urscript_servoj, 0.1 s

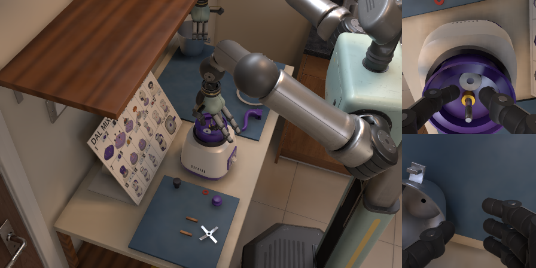R joints 107 47 -136 45 -74 32 -13, 589 -596 173, 0 0 -100, -19 98 0, 28, tips 0 -24 145, 23 22 146, 0 22 147, -23 22 147. L joints 123 0 -122 98 -54 29 -20, 486 -37 216, -1 0 -100, 89 -46 -1, 19, tips 0 19 145, 23 -101 131, 0 -17 147, -23 -103 129. Torso joints 816. Base. Camera 427 989 1291, 5 -67 -74, -99 -13 5
servoj([1.8753, 0.8212, -2.3765, 0.7870, -1.2833, 0.5500, -0.2299]) # right
rq_move(198) # right
set_thumb([0.000, -0.024, 0.145]) # right
set_index([0.023, 0.022, 0.146]) # right
set_middle([0.000, 0.022, 0.147]) # right
set_ring([-0.023, 0.022, 0.147]) # right
servoj([2.1511, 0.0025, -2.1243, 1.7115, -0.9481, 0.5034, -0.3435]) # left
rq_move(217) # left
set_thumb([0.000, 0.019, 0.145]) # left
set_index([0.023, -0.101, 0.131]) # left
set_middle([0.000, -0.017, 0.147]) # left
set_ring([-0.023, -0.103, 0.129]) # left
set_torso([0.816])
set_base([0.000, 0.000, 0.0000])

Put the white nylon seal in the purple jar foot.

set_thumb([0.000, -0.023, 0.145]) # right
set_index([0.023, 0.022, 0.147]) # right
servoj([2.1479, 0.0029, -2.1255, 1.7126, -0.9471, 0.4997, -0.3429]) # left
set_index([0.023, -0.104, 0.128]) # left
set_middle([0.000, -0.017, 0.146]) # left
set_ring([-0.023, -0.102, 0.129]) # left
set_base([0.000, 0.000, -0.0001])
